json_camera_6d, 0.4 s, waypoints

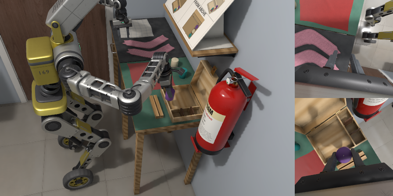R 117 -32 1253, 28 69 66, -12 71 -69, 44. L -144 -373 1537, 6 80 60, -98 16 -11, 40. Base. Camera 991, 6 -69 -72
{"right": {"position": [0.117, -0.032, 1.253], "rotation": [0.954, -0.114, -0.278, -0.117, 0.710, -0.694], "gripper": 0.044}, "left": {"position": [-0.144, -0.373, 1.537], "rotation": [0.185, 0.583, -0.791, -0.981, 0.158, -0.113], "gripper": 0.040}, "base": [0.000, 0.000, 0.000]}

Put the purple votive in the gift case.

{"right": {"position": [0.260, 0.010, 1.227], "rotation": [0.937, -0.345, -0.058, 0.221, 0.713, -0.666], "gripper": 0.034}, "left": {"position": [-0.144, -0.373, 1.537], "rotation": [0.185, 0.583, -0.791, -0.981, 0.157, -0.113], "gripper": 0.040}, "base": [0.000, 0.000, 0.000]}
